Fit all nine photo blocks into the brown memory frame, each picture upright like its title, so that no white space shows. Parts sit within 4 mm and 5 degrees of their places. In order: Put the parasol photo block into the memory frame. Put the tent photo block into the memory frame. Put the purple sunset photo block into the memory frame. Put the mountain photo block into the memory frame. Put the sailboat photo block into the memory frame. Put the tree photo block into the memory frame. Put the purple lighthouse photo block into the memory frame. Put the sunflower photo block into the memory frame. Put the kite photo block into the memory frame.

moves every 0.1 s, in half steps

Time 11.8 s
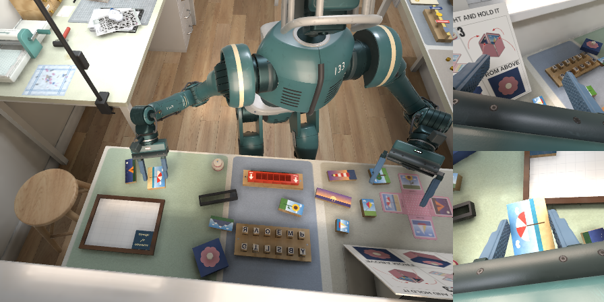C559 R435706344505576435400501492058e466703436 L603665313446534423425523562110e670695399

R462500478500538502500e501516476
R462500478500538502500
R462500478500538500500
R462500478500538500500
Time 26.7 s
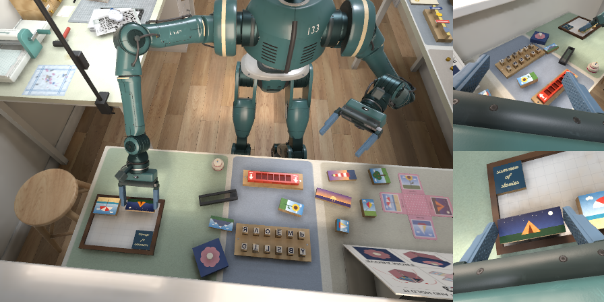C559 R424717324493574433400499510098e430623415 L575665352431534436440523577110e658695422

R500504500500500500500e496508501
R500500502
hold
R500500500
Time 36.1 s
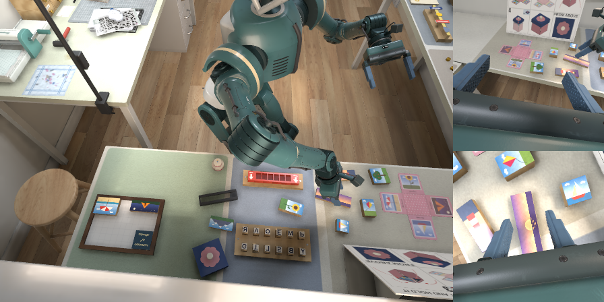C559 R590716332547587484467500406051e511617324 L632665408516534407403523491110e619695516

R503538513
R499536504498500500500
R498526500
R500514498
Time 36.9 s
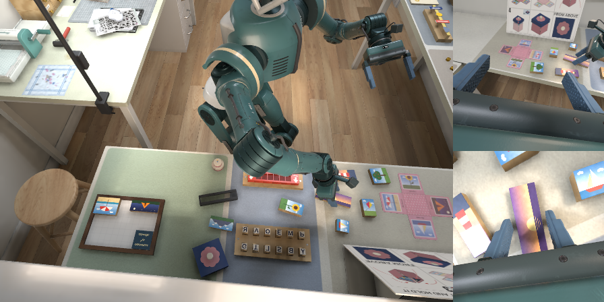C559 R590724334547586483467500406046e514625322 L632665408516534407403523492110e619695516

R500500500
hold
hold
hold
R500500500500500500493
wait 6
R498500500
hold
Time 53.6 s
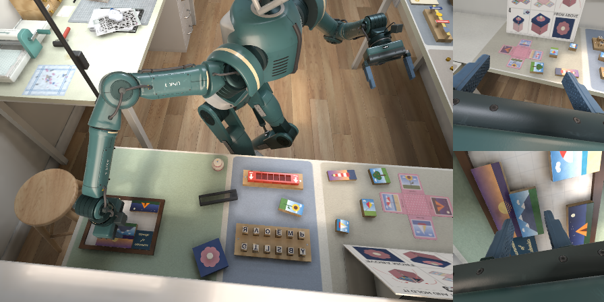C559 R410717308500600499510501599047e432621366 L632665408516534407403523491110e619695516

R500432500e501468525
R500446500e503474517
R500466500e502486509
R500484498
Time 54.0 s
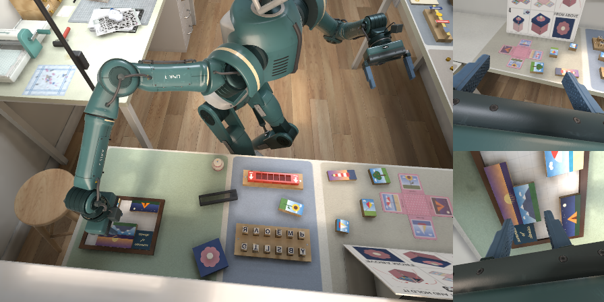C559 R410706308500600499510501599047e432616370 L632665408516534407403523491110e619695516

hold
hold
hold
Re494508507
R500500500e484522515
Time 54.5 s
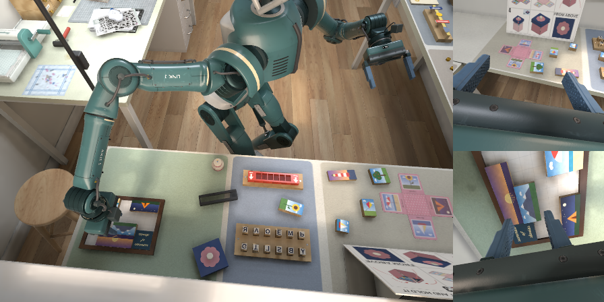C559 R410706308500600499510501599047e432616370 L632665408516534407403523492110e619695516

Re479532522
Re478536524
R500500500e481538522
Re481544521
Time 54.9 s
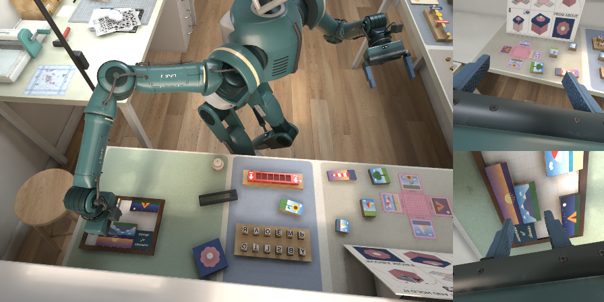C559 R410706308500600499510501599047e428623375 L632665408516534407403523492110e619695516

Re483546521
R498500500e488536516
Re495518505
hold
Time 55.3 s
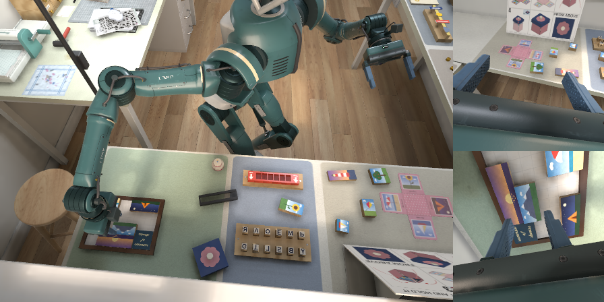C559 R409706308500600499510501599047e425631378 L632665408516534407403523492110e619695516

hold
R522500501499496504500
R545500499501490506500
R572500499500484508500
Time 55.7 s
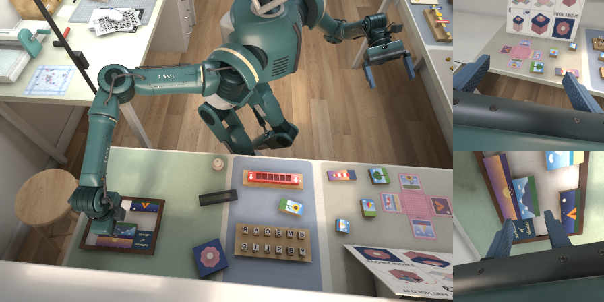C559 R414706308498600500507501600047e425629378 L632665408516534407403523491110e619695516

R590502499500480510504e507476495
R602502499499476512500e508478490
R606500500499474512500e510482480
R608502501499474512500e512484472
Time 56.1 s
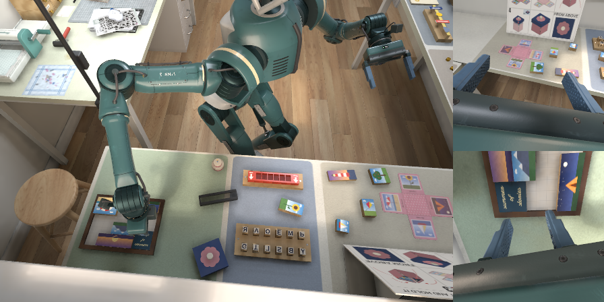C559 R435706307489599498490501599051e427624376 L632665408516534407403523491110e619695516

R609502499497476512500e517490461
R609502499497476512500e518496455
R610502501497474512500e522502447
R608502501496474511500e525508442
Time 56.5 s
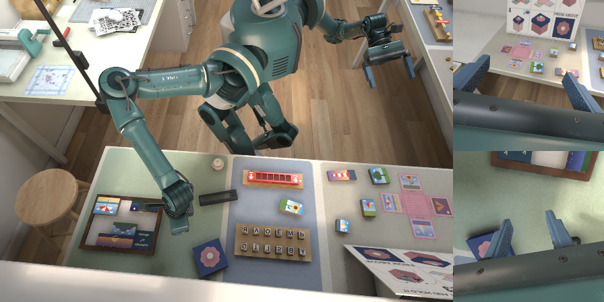C559 R459706307480598494471500596051e431623366 L632665408516534407403523491110e619695516

R609502499496476511500e528520434
R609502499496476511500
R610502501496476511500
R610502501494476511500
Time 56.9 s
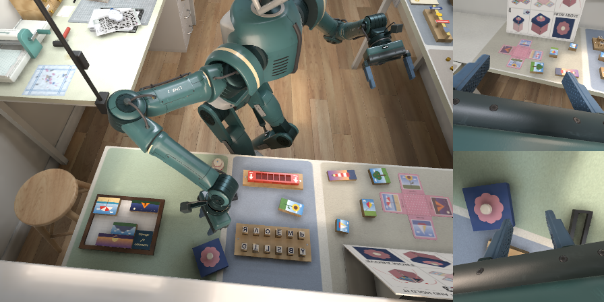C559 R482707307473595486454500589051e438628351 L632665408516534407403523491110e619695516

R610502501494474511500
R610502501492474509500
R610502501492476509500
R610500501492476509500
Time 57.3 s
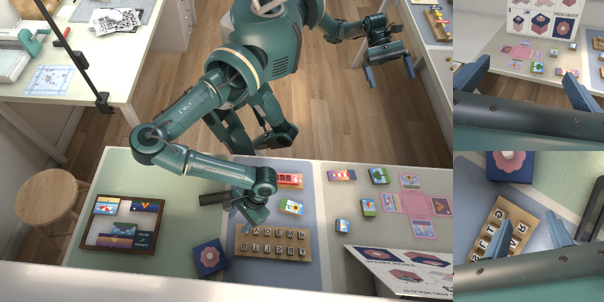C559 R506707307469592476438500579051e452640335 L632665408516534407403523491110e619695516

R611500499492474510500
R610502501490474510500
R612502502490474508500
R612502502490474508500e609548470
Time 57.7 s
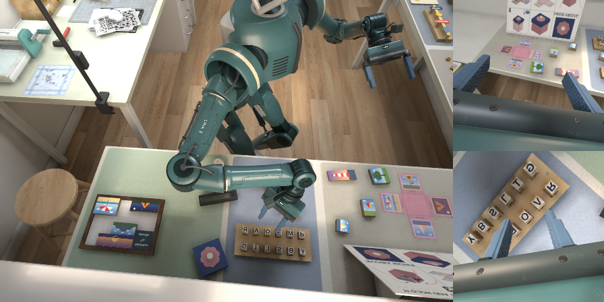C559 R530707306469588464424500565051e473655324 L632665408516534408403523491110e619695516

R612502502490474508500e607542480
R614500504489474506500e607526486
R612502503489474506500e608500490
R612500502487474505500e608480494
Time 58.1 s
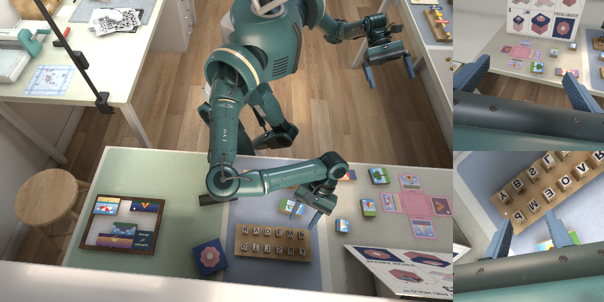C559 R554708306472583451413500550051e497660320 L632665408516534408403523491110e619695516

R614502502487474505500e606472502
R614504502487474503500e602474510
R610508503489474504500
R596520502489476504500
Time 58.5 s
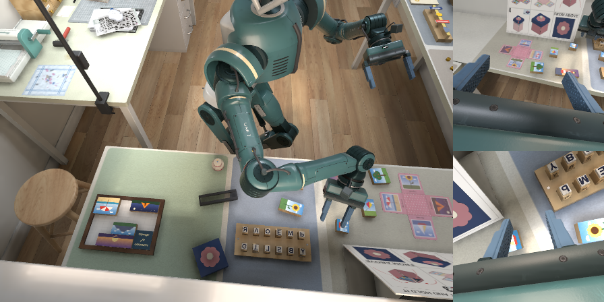C559 R579709306479576439406500533051e519656322 L632665408516534407403523491110e619695516

R579530503491480502500
R549532502496488499500
R520528502498494498500
R504518501
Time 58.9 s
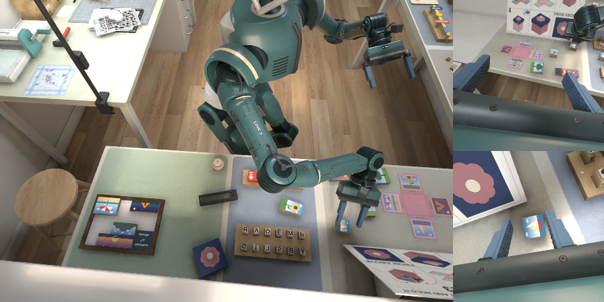C559 R590714307484573434403500523051e528659325 L632665408516534407403523491110e619695516

hold
hold
R495512497
R493524496500502502500
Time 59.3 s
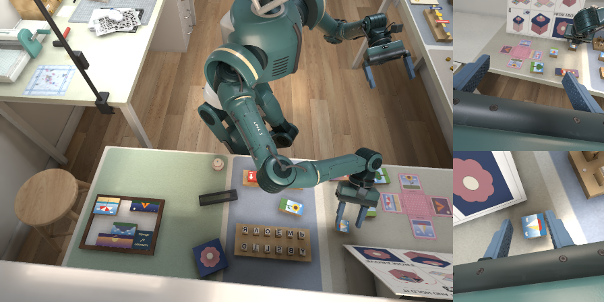C559 R590716306485573434403500523051e528659325 L632665408516534407403523491110e619695516

R493528496
R498524500
R500516500
R500510500
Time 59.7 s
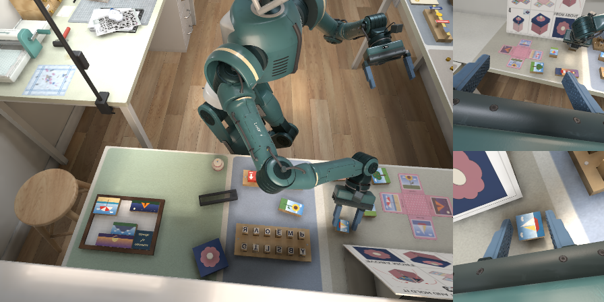C559 R589721306483573434403499524051e528662326 L632665408516534407403523492110e619695516

hold
R500502500
R502500500500500498482
hold
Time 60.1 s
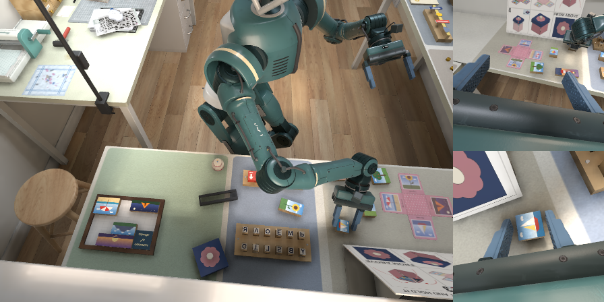C559 R589722306484573434403500524045e528662326 L632665408516534407403523492110e619695516

R500500500
hold
hold
R500500500502500502493
hold
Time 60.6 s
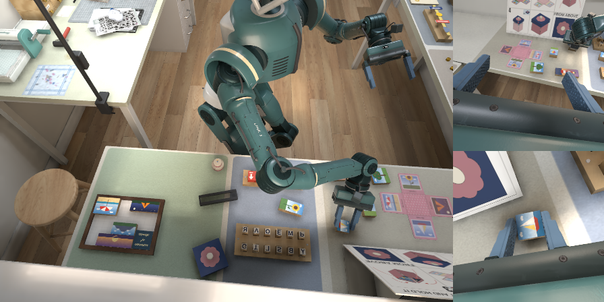C559 R589722306483573434403500524038e528662326 L632665408516534407403523491110e619695516

R500500500500500500500
hold
R498496500
R496480499
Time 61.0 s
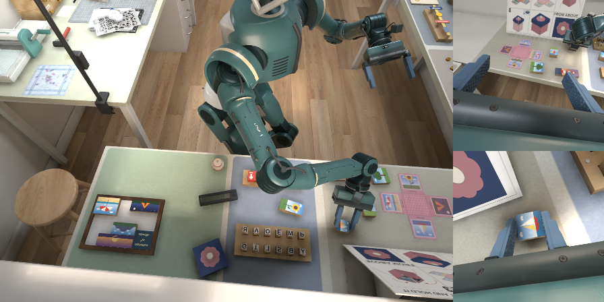C559 R589721306483573434403500524038e528662326 L632665408516534407403523492110e619695516

R492458500500502500500
R469438500500508500500e479458483
R443430500500514500500e466444478
R414444500500520500500e450442477
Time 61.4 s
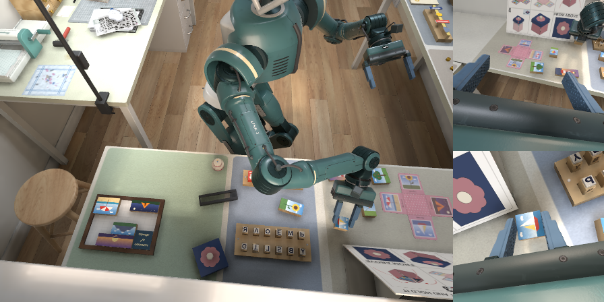C559 R583709306481573435404500529038e523654323 L632665408516534407403523492110e619694516

R396468500500526500500e439448479
R385490500500528502500e430468481 Le505504497
R384498500500530502500e421488485
R382500497502530502500e416498490
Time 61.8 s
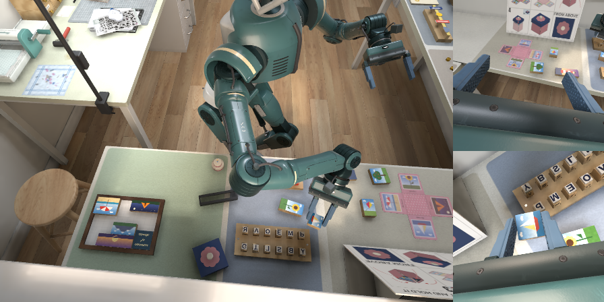C559 R560705307468573440411500547038e508647319 L632665408516534407403523492110e619695516

R382500497502530500500
R382502497500528500500
R384502498500528502500
R384500496500530502500
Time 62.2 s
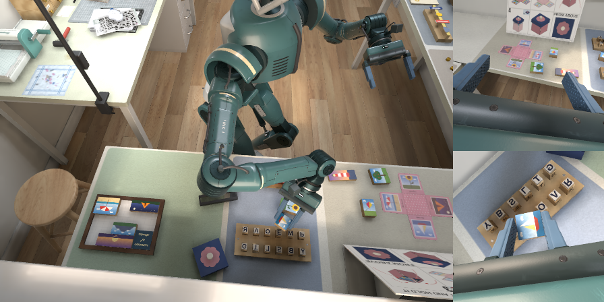C559 R534706307457573448423500564038e488647319 L632665408516534407403523492110e619695516

R386500496500530500500
R386500498500528500500
R386500498500528502500
R386500498500528502500
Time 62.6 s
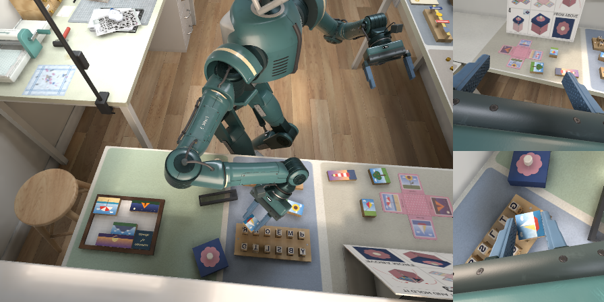C559 R510706306446573458439500579038e467647326 L632665408516534407403523492110e619695516

R385498500500528500500
R387498502500526500500
R387500502502526502500
R387500502502528502500
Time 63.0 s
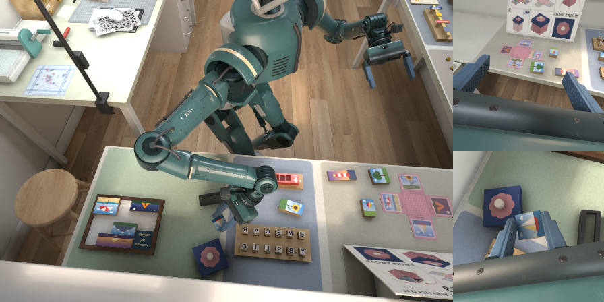C559 R485705307439573470456500590038e448645338 L632665408516534407403523492110e619695516

R389498505500528500500
R388500507500526500500e436492570
R388500509500524500500e448480569
R387500511500524500500
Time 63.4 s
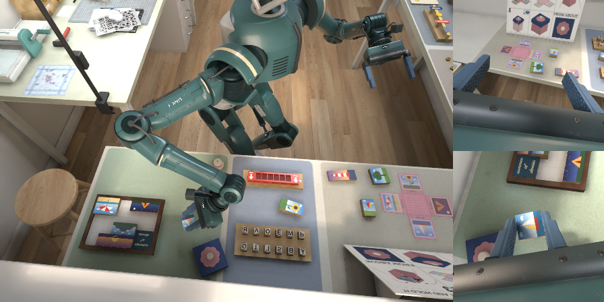C559 R461706309435574483474499597038e435641353 L632665408516534407403523492110e619694516

R389498513500526502500
R391498513500526502500
R390500515500524500500e473486560
R390504519500522500500e475494558
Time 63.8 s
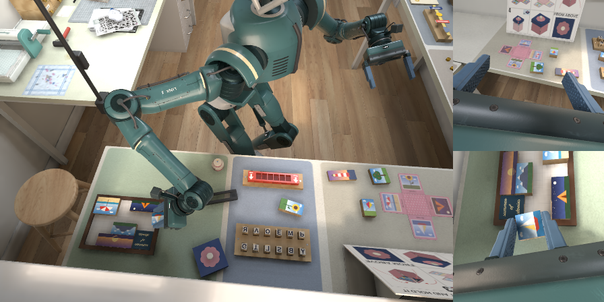C559 R437705312432573496493499600038e428637366 L632665408516534407403523492110e619695516

R393508522500522500500e481494551
R408520519500520502500e489496532
R425528515500516502500e494504517
R455528509e496508509
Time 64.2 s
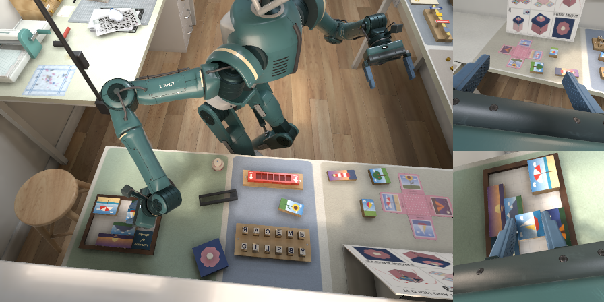C559 R417709317432573506508499600038e426637374 L632665408516534407403523492110e619695516

R481524504500504500500e500506498
R496514501
hold
hold
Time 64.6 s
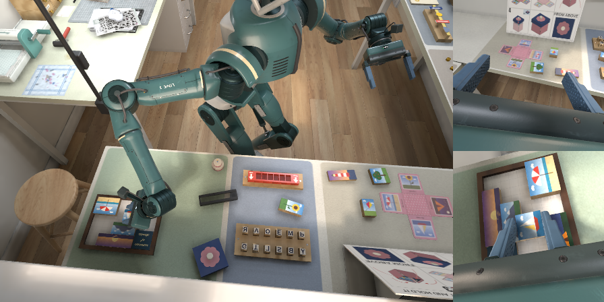C559 R414713317432573507510499600038e426638373 L632665408516534407403523491110e619695516

R500500500
R500500502
R499504506498500498500
R498506508
R499510506498500498500
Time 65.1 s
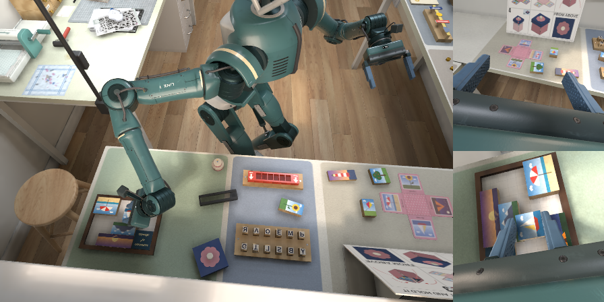C559 R414713318433574507510500600038e425637375 L632665408516534407403523492110e619695516

R499514504
R500516502
R500516500
R500518498
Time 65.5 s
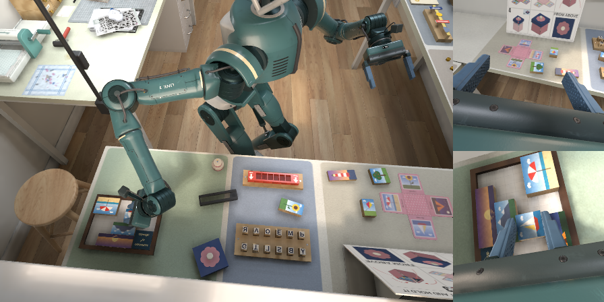C559 R414717319433574507510500600038e425638374 L632665408516534407403523492110e619695516

R500520500
R500514500
R500508500
R500506500
